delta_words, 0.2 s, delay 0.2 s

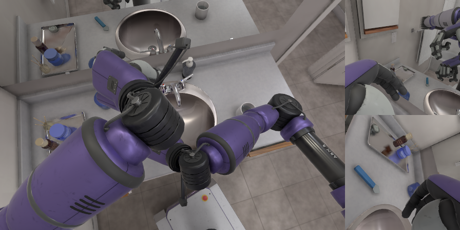R -27 828 177, 12 90 41, -96 0 30, 25, tips 29 46 195, 29 119 198, 11 76 130, -17 70 116, -37 69 104. L -90 524 351, 21 77 60, 94 1 -34, 107, tips 26 -16 218, 42 -148 219, 11 -149 219, -17 -70 116, -37 -68 104. Camera 963, 4 94 33, 100 -4 0

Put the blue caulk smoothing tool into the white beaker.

R left 83 down 39 near 51 tipaway 2 ccw 5 open 1t500500500i500500500m500500500r500500500l500500500 L near 1 open 1t500500500i500499500m500499500r500501499l500500500
